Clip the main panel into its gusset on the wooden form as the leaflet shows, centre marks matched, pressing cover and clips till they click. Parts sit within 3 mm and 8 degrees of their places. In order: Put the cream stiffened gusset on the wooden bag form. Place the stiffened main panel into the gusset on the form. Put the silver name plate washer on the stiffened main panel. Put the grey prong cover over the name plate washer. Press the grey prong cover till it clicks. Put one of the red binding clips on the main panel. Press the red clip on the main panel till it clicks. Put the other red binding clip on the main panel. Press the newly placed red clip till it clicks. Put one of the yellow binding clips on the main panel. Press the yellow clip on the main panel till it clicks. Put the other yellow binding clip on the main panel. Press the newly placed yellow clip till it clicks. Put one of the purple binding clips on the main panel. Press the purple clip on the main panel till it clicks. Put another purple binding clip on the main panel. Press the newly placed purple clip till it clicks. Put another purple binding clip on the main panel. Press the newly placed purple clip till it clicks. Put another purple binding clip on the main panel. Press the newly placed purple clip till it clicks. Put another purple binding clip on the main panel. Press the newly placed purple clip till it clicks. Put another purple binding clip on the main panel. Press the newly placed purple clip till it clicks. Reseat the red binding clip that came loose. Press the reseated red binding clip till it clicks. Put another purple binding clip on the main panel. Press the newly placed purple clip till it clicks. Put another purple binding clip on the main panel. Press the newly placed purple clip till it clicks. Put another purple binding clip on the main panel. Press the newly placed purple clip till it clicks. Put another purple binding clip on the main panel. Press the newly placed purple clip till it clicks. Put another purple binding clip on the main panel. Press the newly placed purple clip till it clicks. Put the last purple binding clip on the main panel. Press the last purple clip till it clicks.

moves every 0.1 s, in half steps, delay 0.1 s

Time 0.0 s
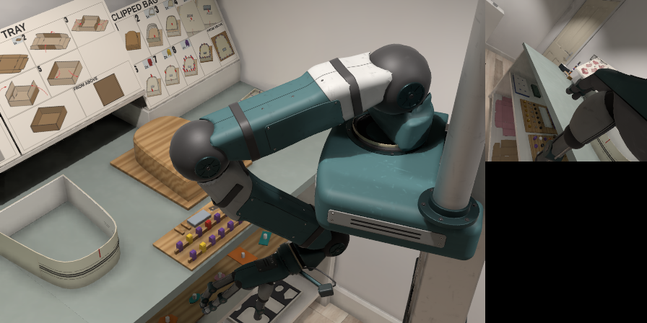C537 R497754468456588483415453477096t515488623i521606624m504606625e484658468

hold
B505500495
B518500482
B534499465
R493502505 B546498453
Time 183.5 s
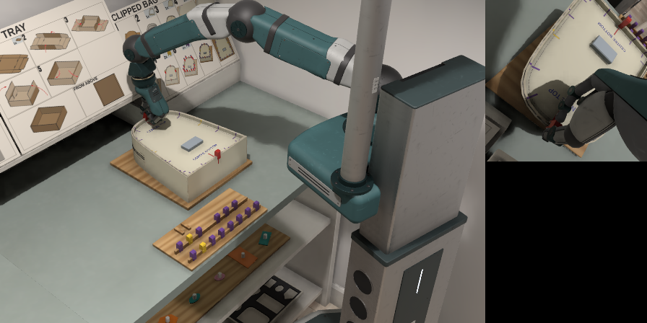C537 R435767654465587534567549444008t520516625i520539613m506540564e504670613

hold
Rt502492500i500501501
Rt504490499
Rt504490499
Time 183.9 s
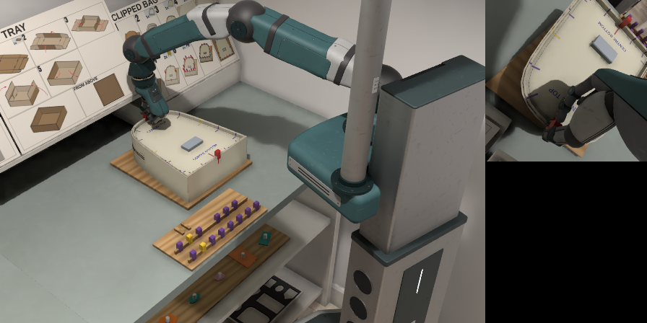C537 R435767654465587534567549444010t521515626i520539613m506540564e504671613

Rt500492499
Rt498498500
hold
Rt498502501
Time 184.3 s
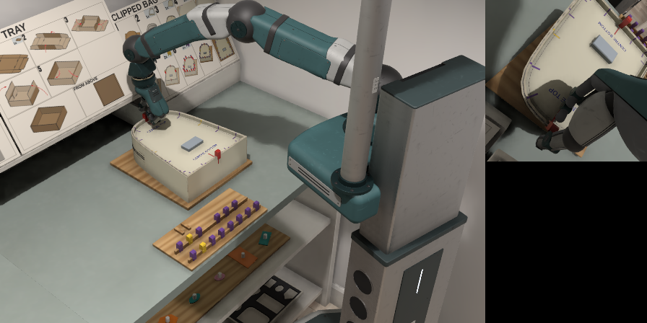C537 R435767654465587534567549444021t522504625i520540614m506540564e504671613

Rt499502500
Rt499502500
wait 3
R502488498t500502500
R504476497500502500500
R505472505504522501500
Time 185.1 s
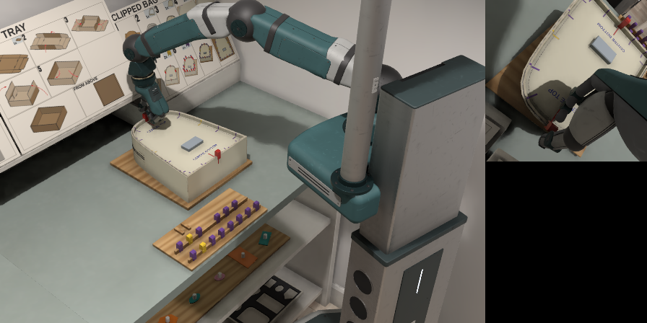C537 R435766654465587534567549444017t521508625i520540614m506540564e504670613

R504478516506544501500
R503486522508566501500
R503494526510582503500
R503498524511590505500
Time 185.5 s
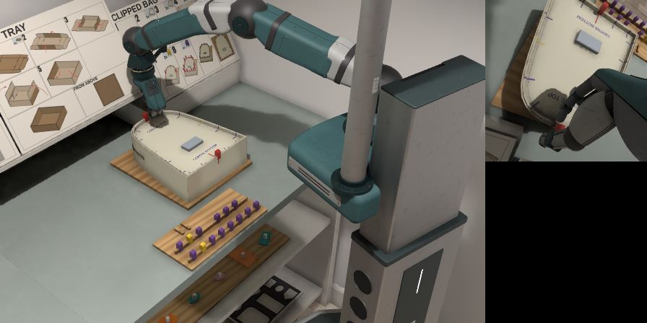C537 R437762658479585549544553427016t521509625i520540614m506540564e505668613

R503498522511592505500
R502498518509592505500
R500498516507590505500
R499500510507584505500
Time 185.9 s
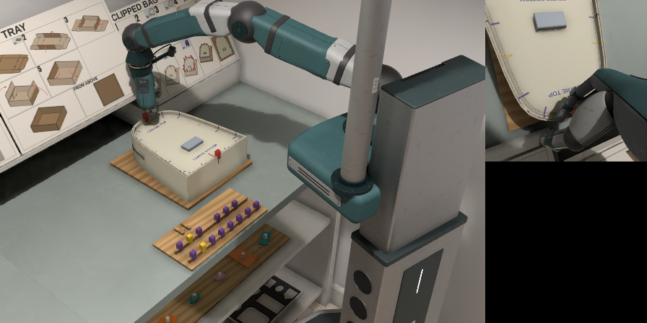C537 R438761662513581558489559420016t521509625i520540614m506540564e505672615

R499502508505576505500
R499504506503556504500
R498508502502536502500
R498514500500518502500
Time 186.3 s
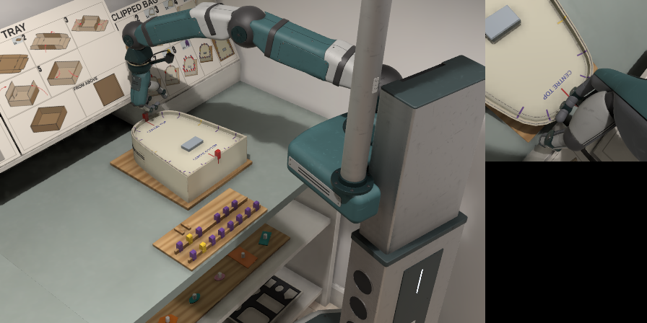C537 R439762663537580548452560436016t521509625i520540614m506540564e505676617

R500518500
R502520500
R502518500
R502516500m500501501
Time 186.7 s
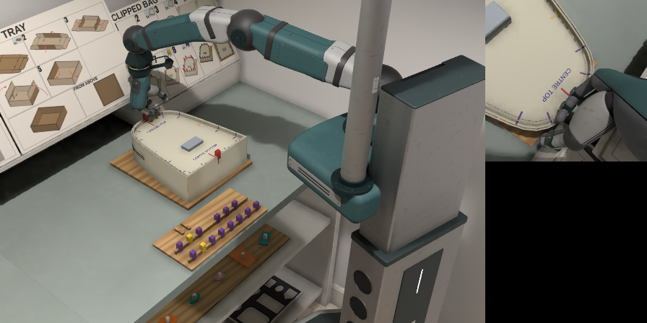C537 R439765663539580546449560439016t521509625i520540614m506540563e504678617

R502520500m500502503
R504524501m499503505
R504526501m499504507
R506528501
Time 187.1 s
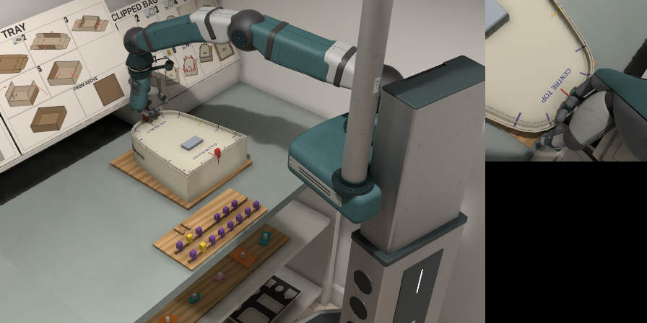C537 R439765663537580547448560439016t521509625i520540614m505539561e504678617

Rm500504507
Rm501504507
hold
Rt500499500m501503505
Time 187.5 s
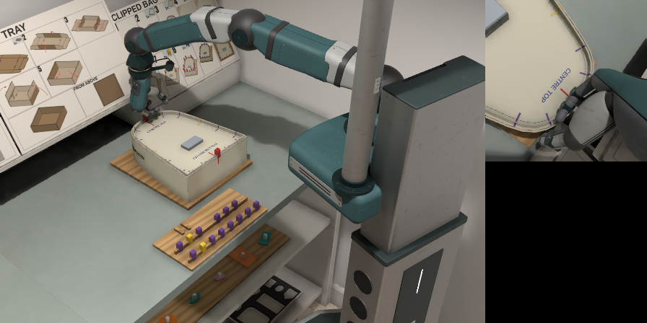C537 R439766663537580547447560439016t521509625i520540614m505539561e504678617

R506518501m501501502
R506502501
R509486489497506496500t500499500m499501502
R512468466500514498500
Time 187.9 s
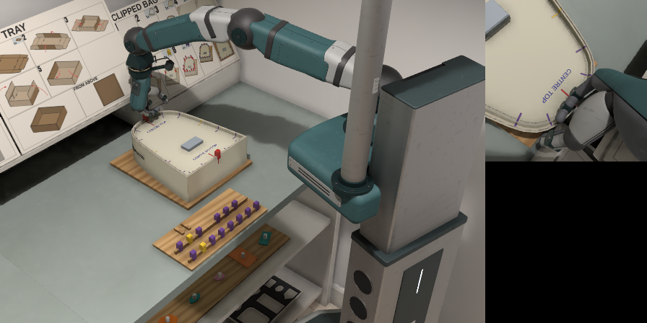C537 R439765663538580547448560439017t521508625i520540614m507539562e504677617

R513466434500528500500m499501502
R520480403500540502500
R525496384500548502500m500500501
R528498377501552504500
